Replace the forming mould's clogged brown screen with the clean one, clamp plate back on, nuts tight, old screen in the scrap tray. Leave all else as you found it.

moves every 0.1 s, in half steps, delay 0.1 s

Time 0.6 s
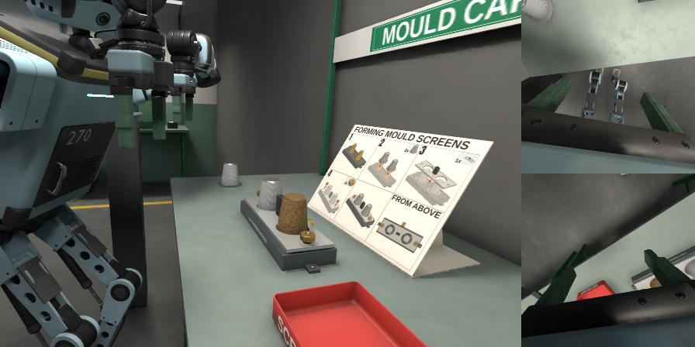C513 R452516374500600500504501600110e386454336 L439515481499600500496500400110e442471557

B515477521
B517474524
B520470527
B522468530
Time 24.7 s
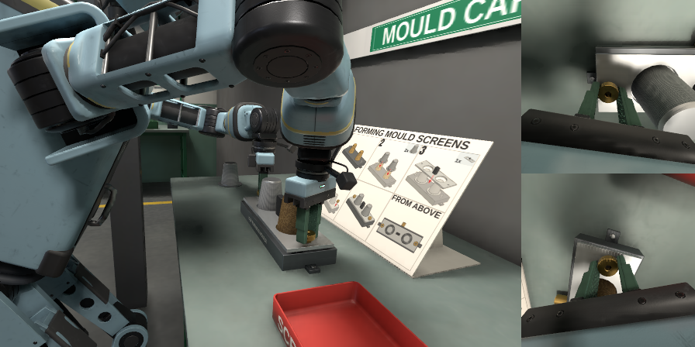C513 R522565395499600500448500415029e501480327 L498565466499600500528500404029e453518528

R503492496500388498500 L502492502500388498500e498508498
R503492496500388498500 L502492502502388498500e498506498
R502492498500390498500 L502492502502388498500e499510496
R502490498500392498500 L502492502502392498500
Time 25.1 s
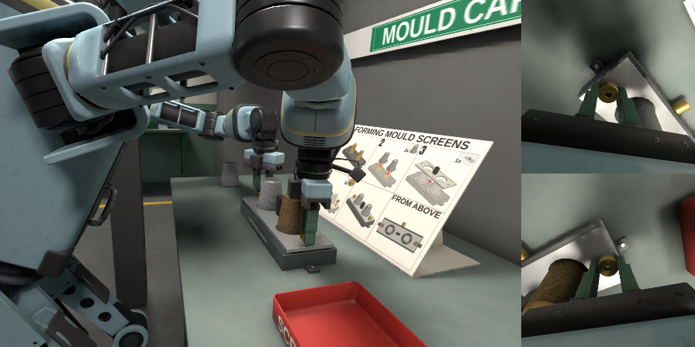C513 R522565395499600500528500404029e501480327 L499565466499600499590500457029e453521527

R502490498500426498500 L502492502502426498500
L502492502500470498500
R502490498502494498500
hold
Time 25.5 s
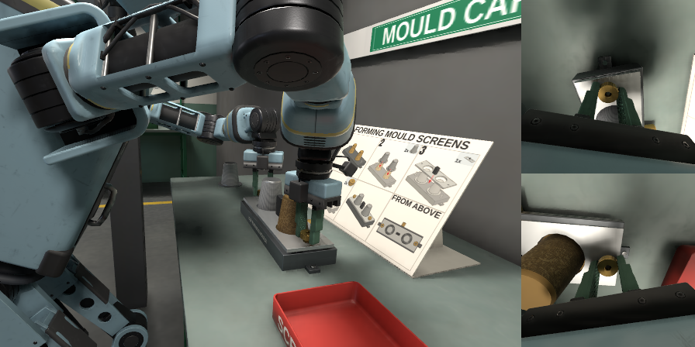C513 R522565395499600500558500419029e501481327 L499565466500600499599500489028e452523527

hold
R498500500500500500500 L498500500500500500500
hold
hold
hold
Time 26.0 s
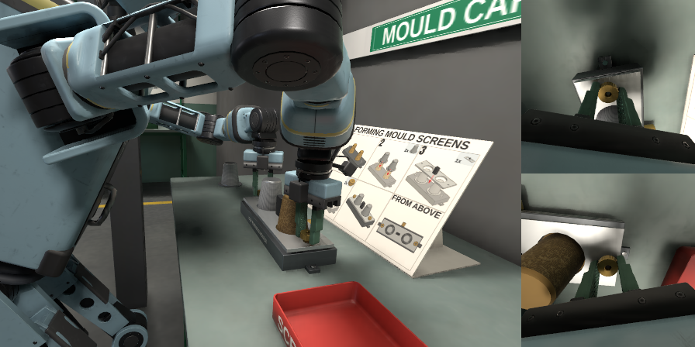C513 R522565395500600500559500419029e501480327 L499565466500600499599500489028e452523527

R500500500500500500510 L500500500500500500511
hold
hold
hold
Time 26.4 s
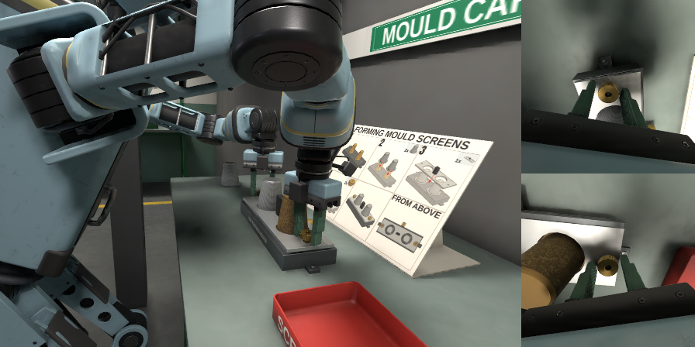C513 R522565395499600500559500419039e501481327 L499565466500600499599500489039e452523527

R500498500500502500500 L500498500500502500500
R500496500500528500500 L500496500500526500500
R502494498500566500500 L502494502502564500500
R502494498500592500500 L502496502502592500500
R502498500500604500500e500498500 L500498500500604500500e503478507
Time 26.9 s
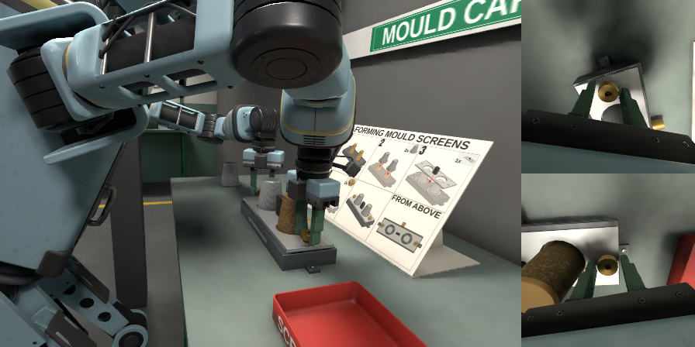C513 R522564395500600500521500402039e501479327 L499564466500600500587501450039e453521527

R500500500500610500500 L500500500500608500500
R500500500500612500500 L500500500500610500500
R500500500500610500500e500494502 L500500500500612500500
R500500500500610500500 L502500502500612500500
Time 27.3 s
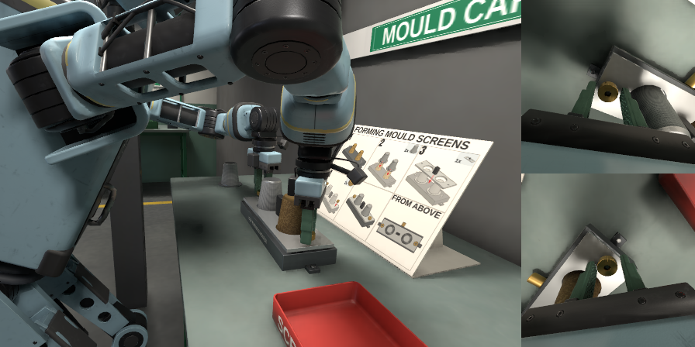C513 R522564395500600500451500413039e501478327 L499565466500600500532500405039e453517528

R500500500500612500500 L500500500500612502500
R500500500500612500500e500498502 L500500500500612502500e504480503
R500500500500612502500 L500500500500612500500
R500502500502612502500 L500500500502612500500
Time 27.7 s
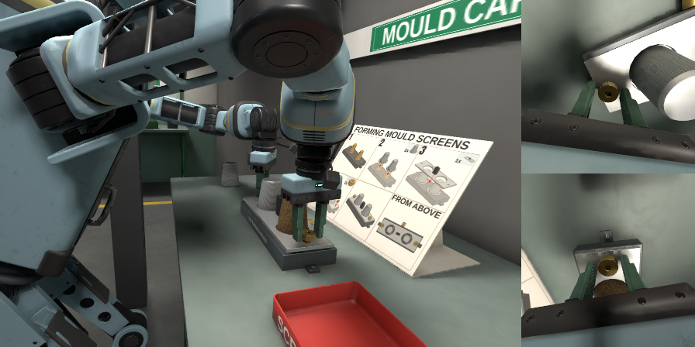C513 R522565395500600500401500488039e501477328 L499565467500600500442500418039e454514529

R502500502500612500500 L500500498500612500500
R500500500500612500500e499496504 L500500500500612500500e502484502
R500500500500612500500 L500502502500612500500
R498502500500610500500 L500500500500610500500
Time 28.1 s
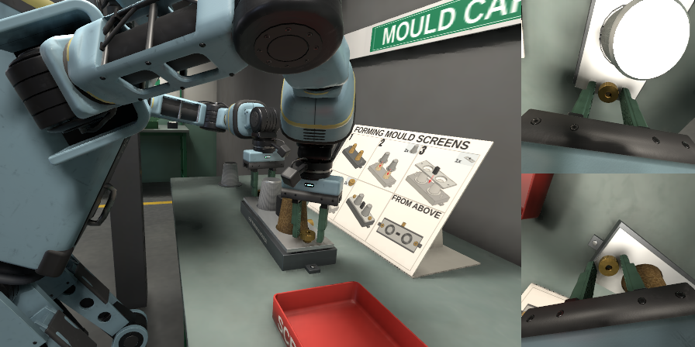C513 R522565395500600500425500566039e501476329 L499565466500600500401500489039e454511529

R500500500500612500500 L500502500502610500500
R500500500502612500500e500496500 L500500500500612500500e504484501
R500500500502612500500 L500500498500612500500
R500502500500610502500 L502500500500610500500
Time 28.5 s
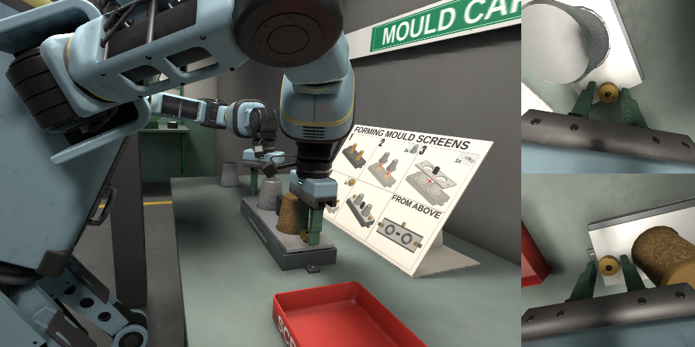C513 R522565395500600500489500599039e501474330 L499565466500600500419500558039e455509530

R500500500500610502500e501496506 L500500500500612500500
R500500500500610500500 L500500500500610500500
R500500500500612500500 L500500500502610500500e502486500
R500500500500612500500 L500500500502612500500
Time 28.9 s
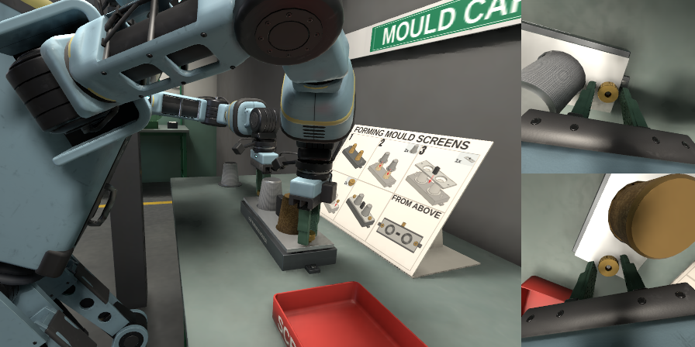C513 R522565395500600500566500575039e501472331 L499565466500600500488500599039e455507530

R500502500500596500500 L500500500500596500500
R500500502500552500500 L500502500500552500500
R500500500
hold
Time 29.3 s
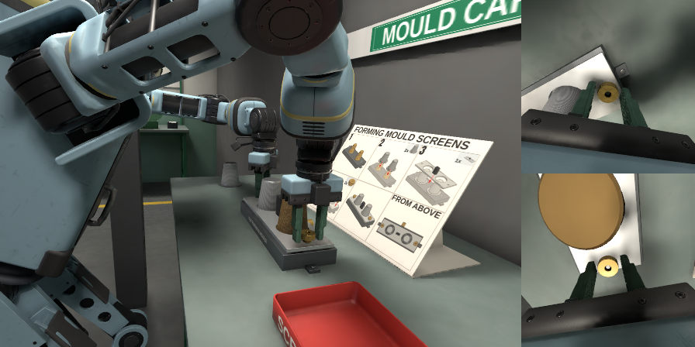C513 R522565395500600500596500530039e501471332 L499565466500600500541500591039e455506530

hold
R500500500500500500461 L500500500500500500461
hold
hold
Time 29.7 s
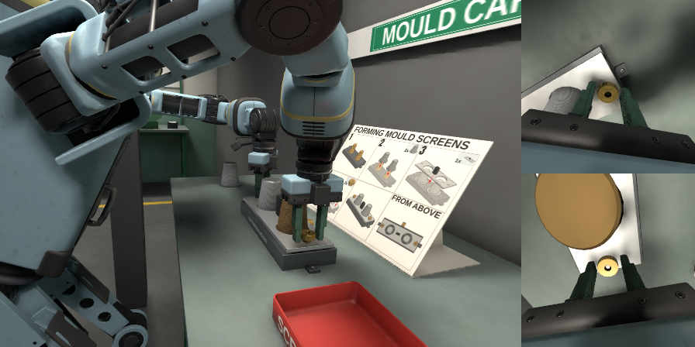C513 R522565395500600500596500530031e501471332 L499565466500600500541500591030e455506530

hold
R500500500500482500500 L500500500500482500500
R500498500500438500500e500510490 L500498500498440500500
R500498500500404500500 L500498500498404500500
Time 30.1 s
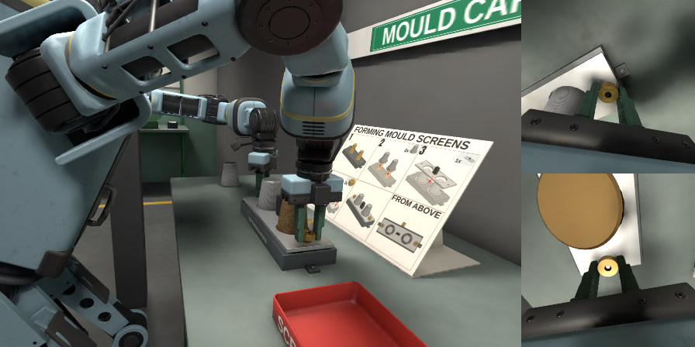C513 R522565395500600499591500541029e501472331 L499565466500600500531500595029e455507530

R500498500500392500500 L500498500500392500500e500504500
R500498500500390500500 L500498500498390500500
R500498500500388500500 L500498500498388498500
R498496500500388500500 L500496500500388498500e498506500
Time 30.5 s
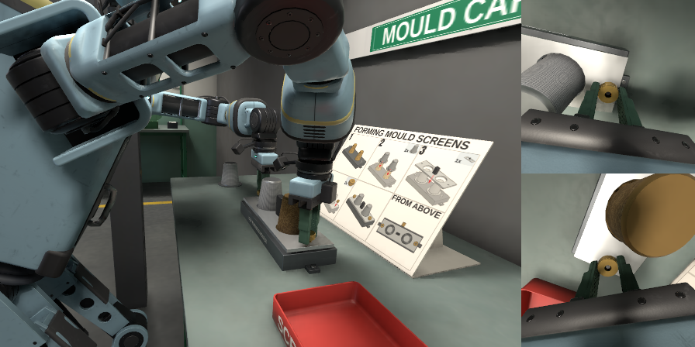C513 R522565395500600500534501594029e501474330 L499565466500600500452500588029e455509530

R498496500500388500500 L500496500498388500500
R498496498500388500500 L500496500498388498500
R498496498500390500500e498512489 L500496500500388498500e500504498
R498496498500388500500 L502496500500388498500
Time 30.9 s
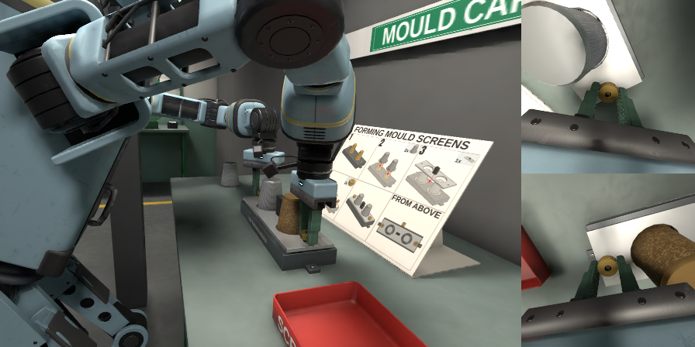C513 R522565395500600500444500583029e501476329 L499565467500600500401500513029e454511529

R498494498500388500500 L502496500500388498500
R498494498500388500500 L502494500500388498500
R499494496500390500500 L502494500500388498500
R501494496500388500500e498508489 L502494500500388498500e500504498
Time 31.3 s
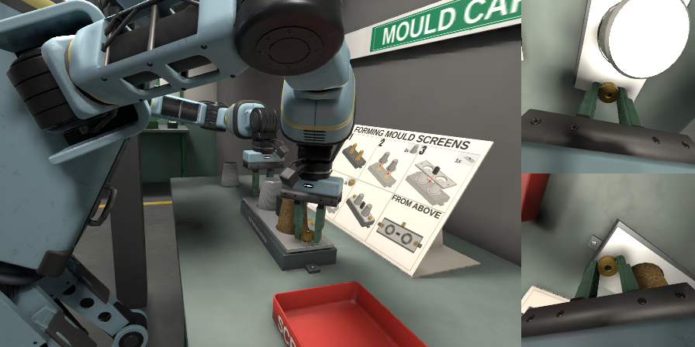C513 R522565395500600500403500524029e501477329 L498565466499600500417499444029e454514529

R501494496500388500500 L502494500500388498500
R501494496500390498500 L502494500500390498500
R501492496500388498500 L502494500500388498500
R501492496500388498500e497506491 L502492500500388498500
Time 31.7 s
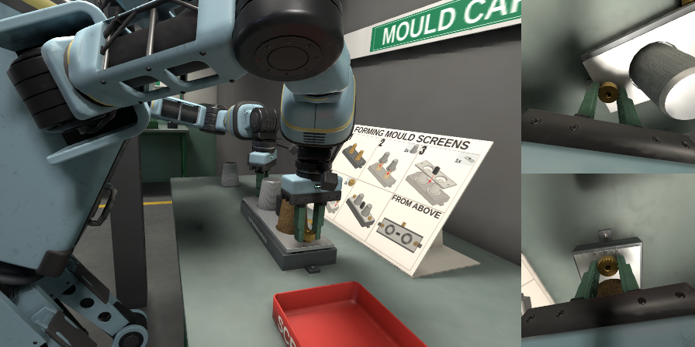C513 R522565395500600500417500444029e501478328 L498565466499600499487499401029e454517529

R503492496500388498500e497506491 L502492500502388498500
R503492496500388498500e499506496 L502492500502388498500
R502496498498390498500e499502496 L502500500500388498500
R502500498498388498500 L502502500500388500500
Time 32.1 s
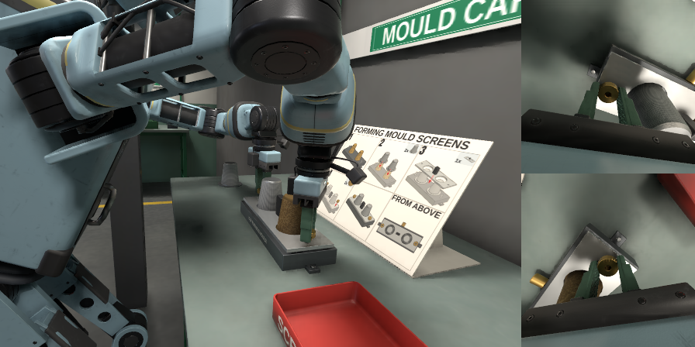C513 R522564395500600500497500400029e501479327 L499564466500600500572500431029e453520527

R502498498500388500500 L502498502500388500500e496514497
R500498498500408500500 L502498500500406498500
R500500498500448500500 L502498502500448498500
L500500502
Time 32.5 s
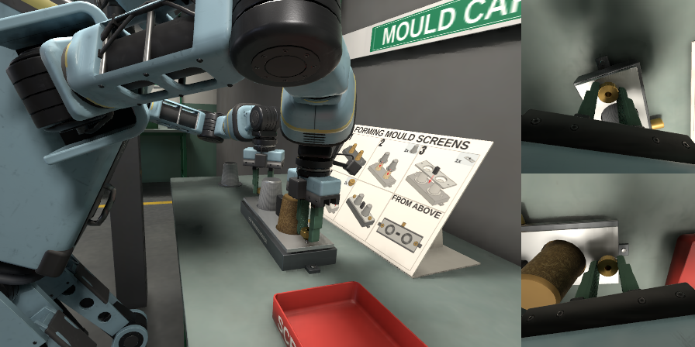C513 R522564395500600500556500417029e501479327 L499564466500600500599500487029e453522527

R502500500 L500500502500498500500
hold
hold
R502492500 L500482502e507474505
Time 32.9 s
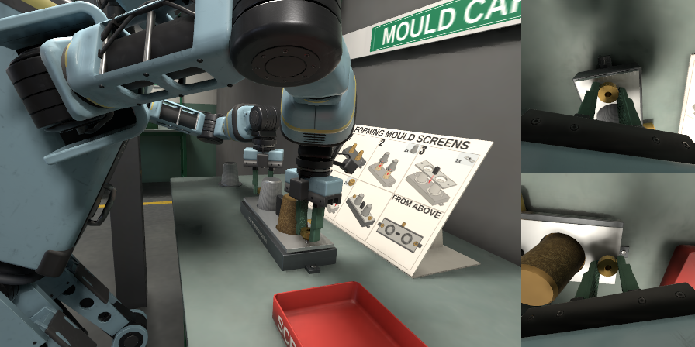C513 R522564395499600500558501419029e501480327 L499564466500600499599500490029e453523527

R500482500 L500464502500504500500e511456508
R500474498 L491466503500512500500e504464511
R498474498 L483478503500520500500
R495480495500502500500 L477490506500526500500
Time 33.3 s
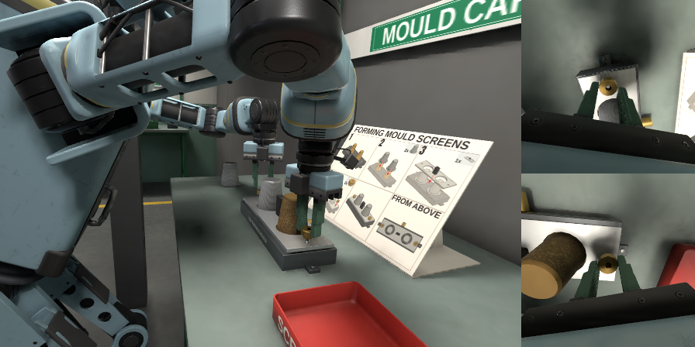C513 R522559395500600500558500418030e500478326 L497558467500600500598500482026e453516529

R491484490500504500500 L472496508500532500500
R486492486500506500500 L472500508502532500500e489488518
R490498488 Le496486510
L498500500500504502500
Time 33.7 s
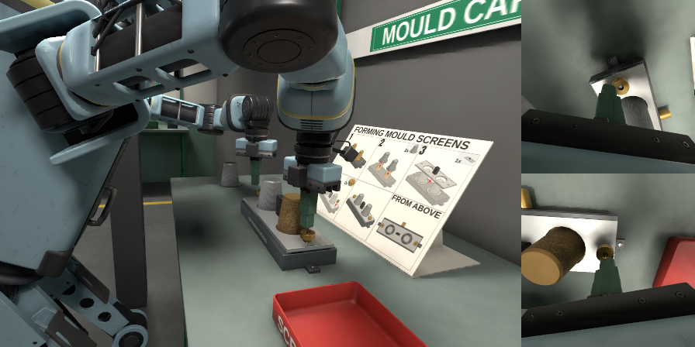C513 R520557392500600500555500417000e498477323 L492557468501600500593500463000e451514532

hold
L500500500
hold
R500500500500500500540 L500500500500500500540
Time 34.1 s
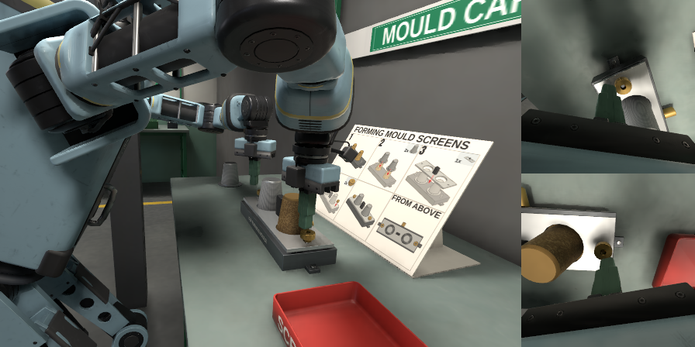C513 R520557392500600500555500417000e498477322 L492557468500600500593500463000e451514532

R500500500500500500540 L500500500500500500540
R500500500500500500540 L500500500500500500540
R500500500500500500526
hold
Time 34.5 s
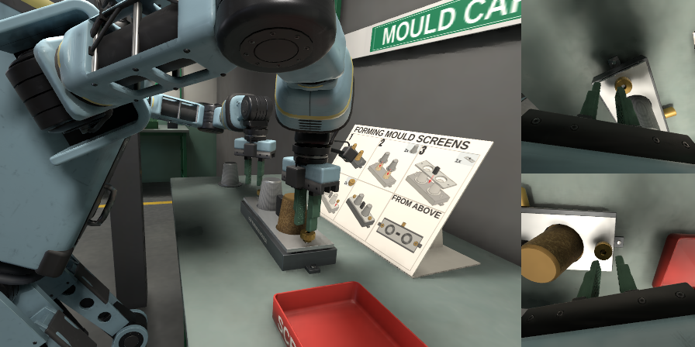C513 R520557392500600500555500417039e498477322 L492557468500600500593500463039e451514532

hold
R500500500500502500500 L502500500500502500500
R502500502500512500500 L509500497500512500500
R503500507500524500500 L515500494500522500500
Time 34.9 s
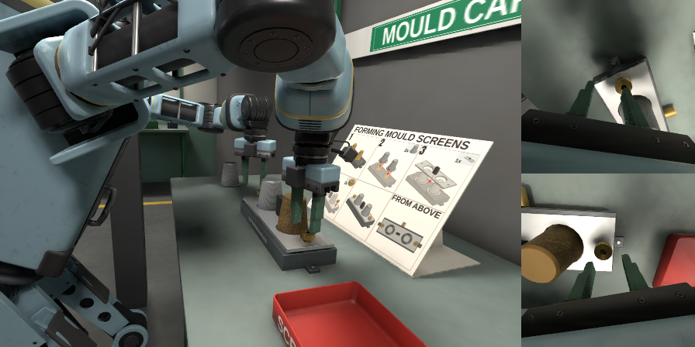C513 R520557392500600500554500416044e498477323 L492557468500600500592500461043e452514532

R505500509500532500500 L519500495500528500500
R507500509500534500500 L519500495500530500500
R505500509500534500500 L519502497500530500500
R505504509500532500500 L515504496500528500500
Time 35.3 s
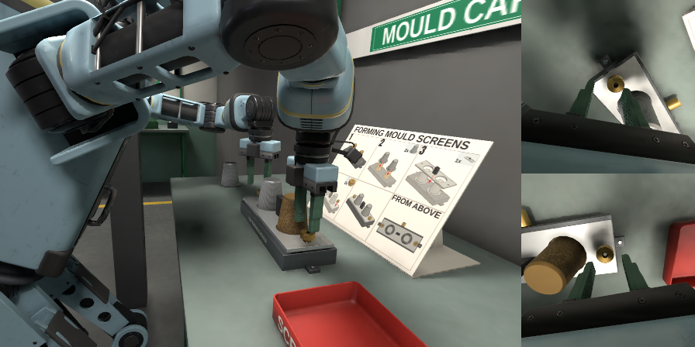C513 R521557394500600500530500404044e499476325 L497558467499600500580500441043e454513530

R503514507500524500500 L511514496500520500500
R503524505500514500500 L509526497
R502532502500506500500 L504534499
R502534502500502500500 L502532500
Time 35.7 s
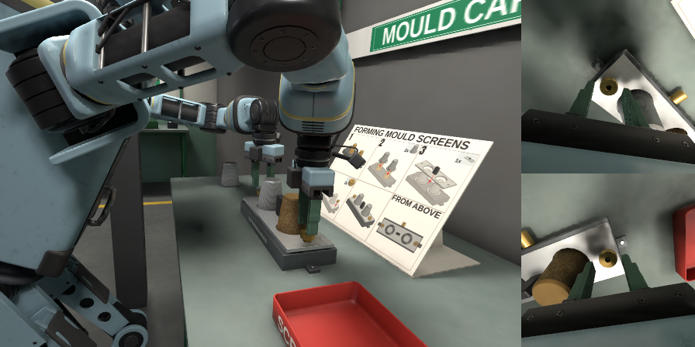C513 R522561395500600500517500402044e501477327 L499561466499600500575500434043e454515528

R500524500 L500522500
hold
hold
hold
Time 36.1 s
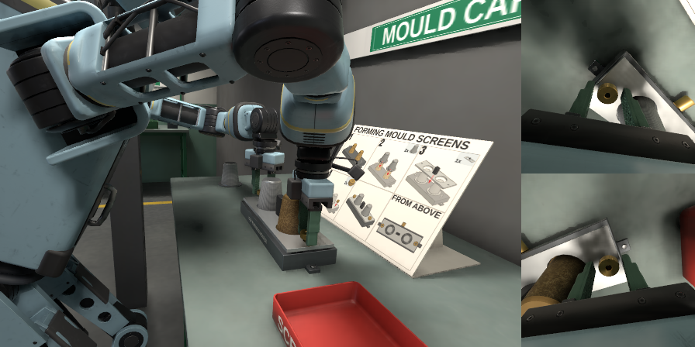C513 R522565395500600500517500401044e501478328 L499565466499600500575500434043e454517528

R500500500500500500460 L500500500500500498460
R500500500500500500460 L500500502500500498460
R500500500500500500460 L500500502500500500460
L500498500500500500471
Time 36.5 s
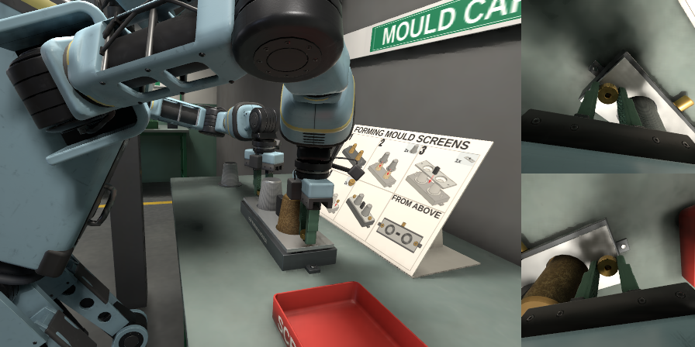C513 R522565395500600500517500401028e501478328 L499565466500600500575500434029e453517529

hold
hold
R500498502500492500500 L500498500500492500500
R500498502500478500500e500506498 L500496500500478500500
R500496502500466500500 L500496500500466500500e502496498
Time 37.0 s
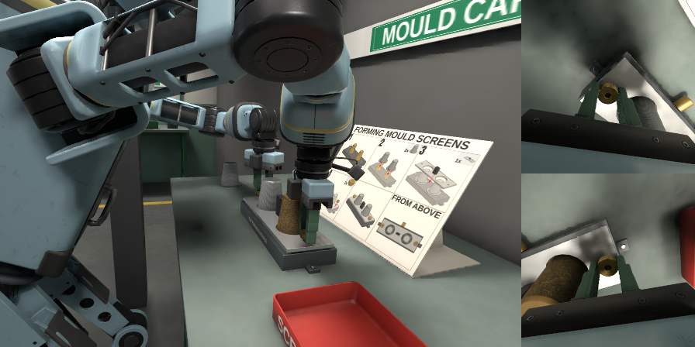C513 R522565395500600500523500403029e501479328 L499565466500600500579500438029e453517528

R500494502500458500500 L500494500500458500500
R499492504502456498500 L500492500500458500500
R499492504502458498500 L500492500500458500500
R499492504500466500500 L500492500500466500500
